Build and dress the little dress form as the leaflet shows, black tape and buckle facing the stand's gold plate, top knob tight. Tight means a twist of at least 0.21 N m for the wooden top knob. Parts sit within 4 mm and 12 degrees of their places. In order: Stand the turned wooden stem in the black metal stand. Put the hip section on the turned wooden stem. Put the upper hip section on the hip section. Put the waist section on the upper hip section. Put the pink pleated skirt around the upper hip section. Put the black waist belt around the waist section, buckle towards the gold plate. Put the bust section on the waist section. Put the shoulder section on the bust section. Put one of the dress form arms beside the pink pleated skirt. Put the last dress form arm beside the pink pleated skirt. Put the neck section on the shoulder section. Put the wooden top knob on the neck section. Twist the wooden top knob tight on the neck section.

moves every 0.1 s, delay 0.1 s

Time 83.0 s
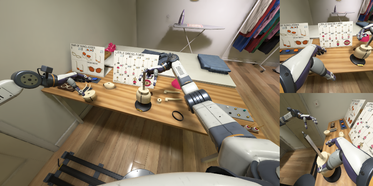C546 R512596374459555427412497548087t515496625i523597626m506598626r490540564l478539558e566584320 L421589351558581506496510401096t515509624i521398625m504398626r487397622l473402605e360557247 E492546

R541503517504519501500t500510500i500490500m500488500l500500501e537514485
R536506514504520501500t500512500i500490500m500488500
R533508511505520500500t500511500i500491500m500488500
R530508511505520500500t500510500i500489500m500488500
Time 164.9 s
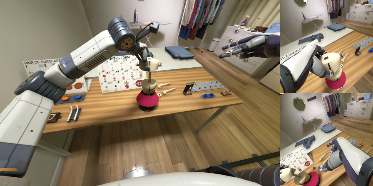C546 R583537345434557549560500580057t515498625i515596626m506544574r490540566l479539560e638549238 L510561364543590507495510401063t515495625i521417625m504416625r487420622l472420609e417554308 E492546

hold
L500500499
hold
hold
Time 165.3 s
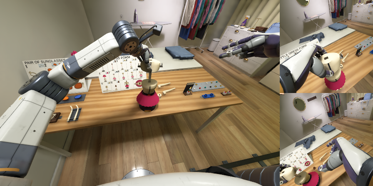C546 R583537345434557549560500580057t515498625i515596626m506544574r490540566l479539560e638549238 L512562364542590508496510401063t515495625i521417625m504416625r487420622l472420609e418554308 E492546

hold
hold
L501501502
L502504503
L502510503
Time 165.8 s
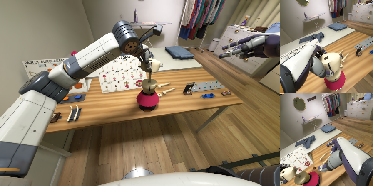C546 R583537345434557549560500580057t515498625i515596626m506544574r490540566l479539560e638549238 L512562364543590508496510401063t515495625i521417625m504416625r487420622l472420609e418554308 E492546

L501514501
L500516500
L500514500t502471495i499518497m500511498r500505499l500504500
L500510500
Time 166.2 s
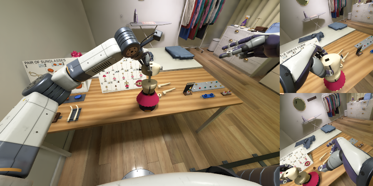C546 R583537345434557549560500580057t515498625i515596626m506544574r490540566l479539560e638549238 L512567365542590508496510401059t515492625i521419625m504418625r487421622l472420609e418557308 E492546

L500506501
Lm501510498
hold
Lt499470496
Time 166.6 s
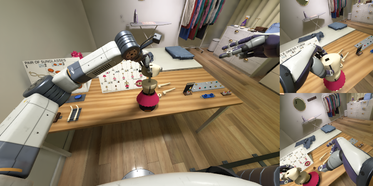C546 R583537345434557549560500580057t515498625i515596626m506544574r490540566l479539560e638549239 L512568365543590508496511401058t517493624i520419625m504419625r487423621l472424609e418559308 E492546

hold
hold
L500496501
L500488501t498470496
L500483501
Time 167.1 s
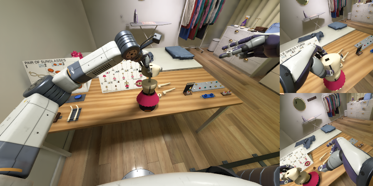C546 R583537345434557549560500580057t515498625i515596626m506544574r490540566l479539560e638549239 L512568365543590507496510401058t517492624i520420625m504419625r487423621l472424609e418558308 E492546

L500483499e501486501
L500489499e499489500
Le500496500
hold
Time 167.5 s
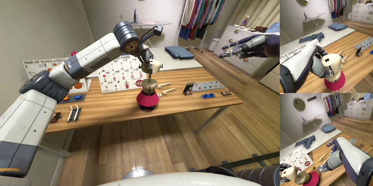C546 R583537345434557549560500580057t515498625i515596626m506544574r490540566l479539560e638549239 L512562365542590508496510401058t515493624i520420625m504419625r487423621l472424609e419554308 E492546

hold
hold
hold
hold
L500499503493499499500
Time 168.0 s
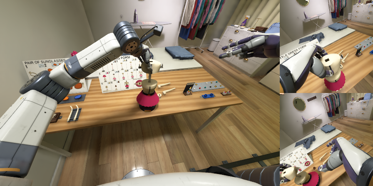C546 R583537345434557549560500580057t515498625i515596626m506544574r490540566l479539560e638549238 L512562365542590508496510401058t515493624i520420625m504419625r487423621l472424609e419554308 E492546

L500498505487498499500
L500498505489498499500
L501499502
L500499500
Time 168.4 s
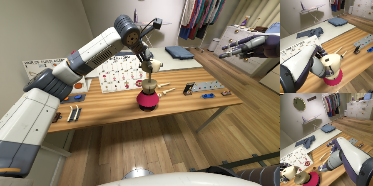C546 R583537345434557549560500580057t515498625i515596626m506544574r490540566l479539560e638549238 L512562366544590497498498400058t515493624i520420625m504419625r487423621l472424609e422553309 E492546

hold
hold
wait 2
L500502500500501501500
L500504500500503501500
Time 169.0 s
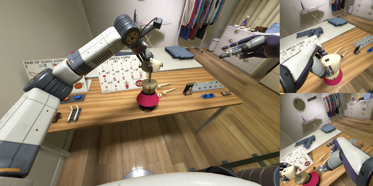C546 R583537345434557549560500580057t515498625i515596626m506544574r490540566l479539560e638549238 L512562366544590497498498400058t515493624i520420625m504419625r487423621l472424609e422553309 E492546

L500508500
L500512500
L500514500
L500514500
